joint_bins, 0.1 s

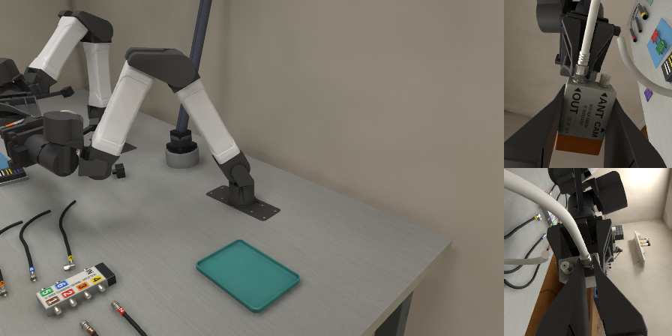R joints 10 -5 138 -29 27 77, 352 -76 209, 28 95 -11, 1 11 99, 12. L joints 28 27 123 -71 36 101, 375 -57 195, 12 -99 12, -1 -12 -99, 44. Camera 690 890 495, -68 -60 -42, -66 75 0

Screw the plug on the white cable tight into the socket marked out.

128 133 132 108 128 141 5 128 128 128 128 128 128 117
